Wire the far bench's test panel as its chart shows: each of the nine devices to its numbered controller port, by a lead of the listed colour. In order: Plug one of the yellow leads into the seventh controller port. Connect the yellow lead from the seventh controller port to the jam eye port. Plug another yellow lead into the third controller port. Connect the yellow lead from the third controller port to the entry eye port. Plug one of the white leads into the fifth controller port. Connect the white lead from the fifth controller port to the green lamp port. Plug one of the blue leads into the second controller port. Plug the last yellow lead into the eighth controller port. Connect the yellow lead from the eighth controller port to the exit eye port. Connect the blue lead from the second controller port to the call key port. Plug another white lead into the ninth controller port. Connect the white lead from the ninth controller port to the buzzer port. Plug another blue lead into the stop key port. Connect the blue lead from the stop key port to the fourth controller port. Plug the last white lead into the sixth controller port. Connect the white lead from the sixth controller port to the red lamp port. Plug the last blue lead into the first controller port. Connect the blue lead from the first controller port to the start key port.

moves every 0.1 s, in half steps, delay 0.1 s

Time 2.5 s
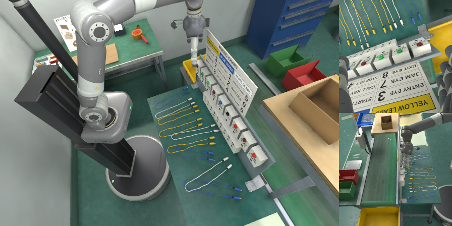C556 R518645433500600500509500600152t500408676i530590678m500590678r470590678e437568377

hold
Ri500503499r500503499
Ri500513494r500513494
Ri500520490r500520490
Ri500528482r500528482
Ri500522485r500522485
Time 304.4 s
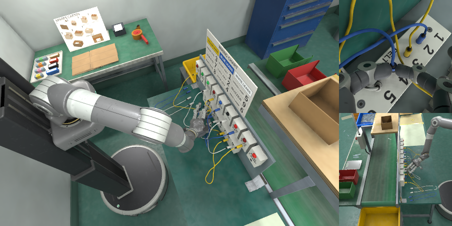C556 R535739390555538574474424559004t500482660i530594676m500509662r470594676e477619313

R508498503t500519487m500472479
R508498503500504496500t500521486m500469477
R506500504507514489500
R503500503508524482500
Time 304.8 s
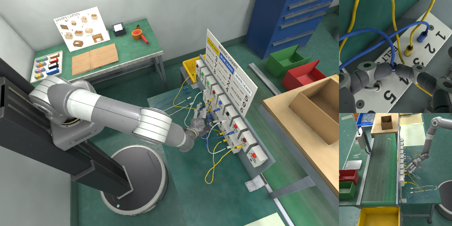C556 R536739390558536573474424559004t500482660i530594676m500509662r470594676e477620314

R503498503507528480500
R501498504508528482500
R501500504508528482500
R501500504507528480500
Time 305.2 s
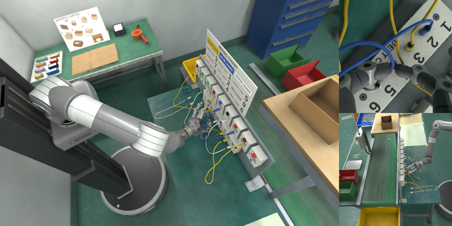C556 R537738390576523561475423559004t500482660i530594676m500509662r470594676e473632308

R501500504507528480500
R505500502505524485500
R510500503
R514498503501504497500
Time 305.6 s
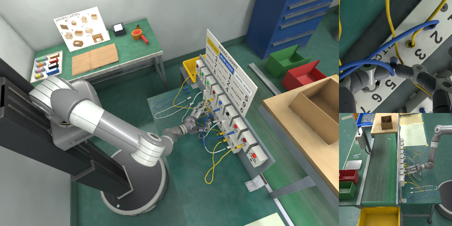C556 R537738390587512548477423560004t500482660i530594676m500509662r470594676e467646306

R519498504
R521498505
R522498507
R519498504
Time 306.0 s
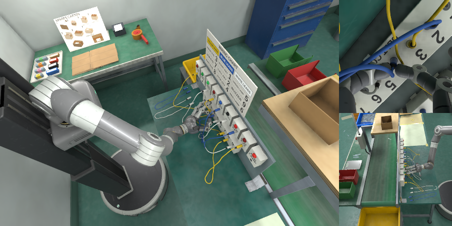C556 R538738391588511547478423560004t500482660i530594676m500509662r470594676e467648306

R519498504
R516498503
R511498500
R506498500
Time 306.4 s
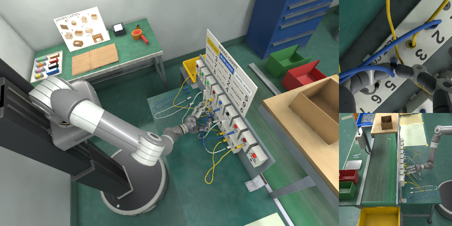C556 R538738391588511547478423560004t500482660i530594676m500510662r470594676e467647307

R504500499
R501500497
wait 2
R504500500t500520487i500502499m500471478r500503499
R506500500t500512492i500513494m500484487r500513494
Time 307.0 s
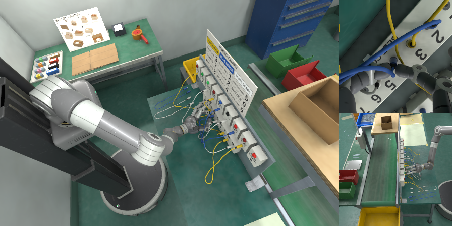C556 R538738391588511547477423560004t500482660i530594676m500509662r470594676e467648306

Rt500502497i500525485m500501496r500518490
R502500499t500498498m500508498r500522487
R494498496t500497499i500516489m500509499r500518488
R487498494t500496499i500510492m500509500r500514489
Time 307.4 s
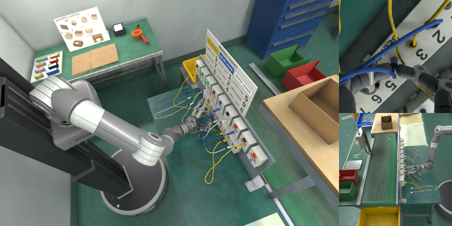C556 R538738391588511547477423560005t500483658i530614665m500512660r470611668e467648306

R490500495i500506495m500504500
R496502500t500499500m500501500r500504496
Ri500503497m500499500r500505496
hold
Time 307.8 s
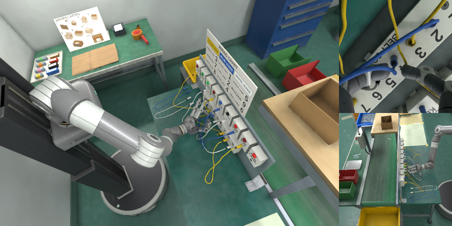C556 R537738390588511546477423560016t500479657i530622659m500519660r470621660e467648305

hold
Ri500501499r500496503
Ri500493506r500485512
Ri500485511r500485512
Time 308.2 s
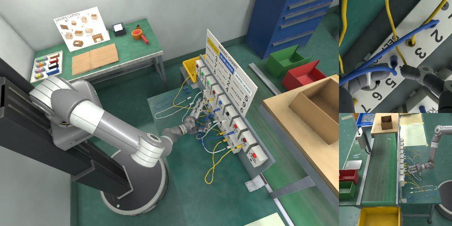C556 R536738390588511547477423560015t500479658i530622660m500518660r470624657e467648305

Ri500486510r500484511
Ri500488508r500484510
Ri500489506r500487507
Ri500490505r500488506
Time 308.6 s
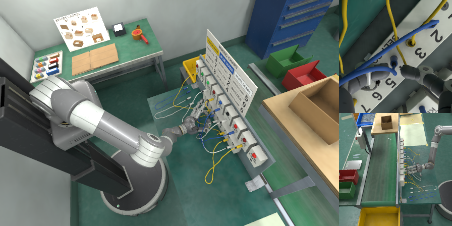C556 R536738390588511547477423560015t500479658i530607671m500518660r470606671e467648305

Ri500492504r500491504
Ri500492503r500492503
Ri500492503
Ri500494502
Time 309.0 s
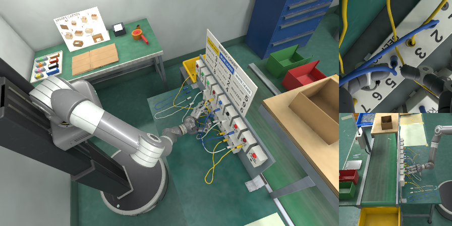C556 R536738390588511547477423560015t500479658i530596676m500518660r470594677e467648305

hold
R497500499
R485498495
R468498489
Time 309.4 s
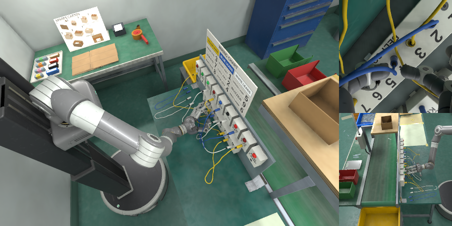C556 R536738390588511547477423560015t500479658i530591678m500518660r470591678e466648305

R449492483496500501500
R439486480488498502500
R439482480479498508500
R444478481472498511500
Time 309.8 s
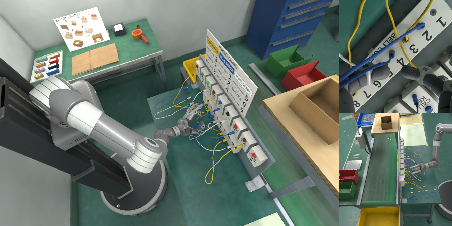C556 R524736386587516546479427565015t500479658i530591678m500518660r470591678e465644300

R453476484470498511500
R461480487470498511500
R464482490468498512500e514438503
R466482489469498514500
